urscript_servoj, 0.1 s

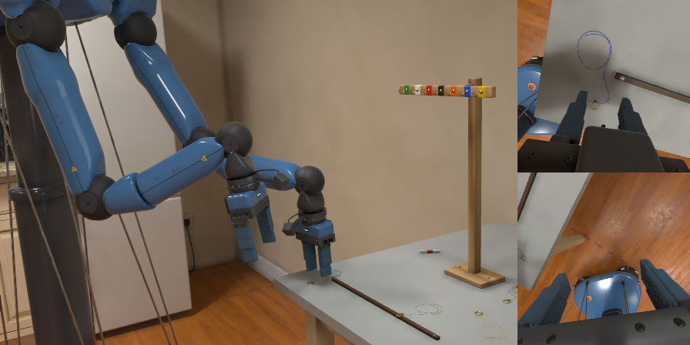R joints -6 8 109 1 -107 -167, 499 -167 182, 16 3 -99, -11 -99 -5, 94. L joints -17 26 56 -4 -81 67, 573 84 40, 5 5 -100, 76 -65 0, 44. Torso joints 786. Base. Camera 817 -1246 559, -27 94 -20, 96 26 -7
servoj([-0.1075, 0.1326, 1.8939, 0.0144, -1.8643, -2.9125]) # right
rq_move(0) # right
servoj([-0.2884, 0.4589, 0.9793, -0.0624, -1.4087, 1.1620]) # left
rq_move(135) # left
set_torso([0.786])
set_base([0.000, 0.000, 0.0000])

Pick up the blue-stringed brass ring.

servoj([-0.2894, 0.4525, 0.9762, -0.0628, -1.4007, 1.1712]) # left
rq_move(187) # left
set_base([0.000, 0.000, -0.0001])
